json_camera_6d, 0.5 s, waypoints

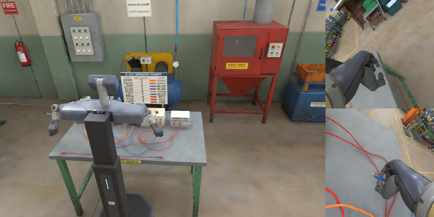R -40 242 1919, -5 83 56, 81 37 -46, 0, tips 17 36 105, 19 58 107, 7 45 63, -11 42 56, -22 42 51. L -958 232 1935, 0 86 51, 10 -51 86, 9, tips 17 -30 106, 18 -64 108, 6 -44 74, -10 -40 66, -22 -39 60. Base. Camera 1232, -3 -86 -51
{"right": {"position": [-0.040, 0.242, 1.919], "rotation": [0.590, -0.430, 0.684, 0.806, 0.367, -0.465], "gripper": 0.000, "thumb": [0.017, 0.036, 0.105], "index": [0.019, 0.058, 0.107], "middle": [0.007, 0.045, 0.063], "ring": [-0.011, 0.042, 0.056], "little": [-0.022, 0.042, 0.051]}, "left": {"position": [-0.958, 0.232, 1.935], "rotation": [-0.995, -0.047, 0.084, 0.096, -0.507, 0.857], "gripper": 0.009, "thumb": [0.017, -0.030, 0.106], "index": [0.018, -0.064, 0.108], "middle": [0.006, -0.044, 0.074], "ring": [-0.010, -0.040, 0.066], "little": [-0.022, -0.039, 0.060]}, "base": [0.000, 0.000, 0.000]}

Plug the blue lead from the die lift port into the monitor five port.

{"right": {"position": [-0.199, 0.194, 2.001], "rotation": [0.146, -0.530, 0.835, 0.971, 0.239, -0.019], "gripper": 0.000, "thumb": [0.020, 0.053, 0.096], "index": [0.022, 0.043, 0.098], "middle": [0.007, 0.045, 0.063], "ring": [-0.011, 0.043, 0.056], "little": [-0.021, 0.041, 0.052]}, "left": {"position": [-0.958, 0.232, 1.935], "rotation": [-0.995, -0.046, 0.084, 0.096, -0.507, 0.857], "gripper": 0.009, "thumb": [0.017, -0.030, 0.106], "index": [0.018, -0.064, 0.107], "middle": [0.006, -0.044, 0.073], "ring": [-0.010, -0.040, 0.066], "little": [-0.021, -0.039, 0.060]}, "base": [0.000, 0.000, 0.000]}
